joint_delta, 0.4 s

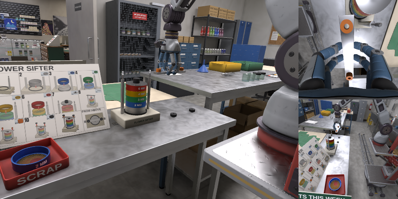R joints 7 30 99 0 50 -7, 805 -72 245, 1 0 -100, 100 0 1, 22, tips 18 -19 145, 18 19 146, -18 19 145, -18 -19 145. Torso joints 482. Base. Camera 114 541 382, 77 -57 -29, -58 -81 6

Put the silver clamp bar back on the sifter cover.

R428492439501570571485t500519492i500471486m500475488r500526488 B500500500
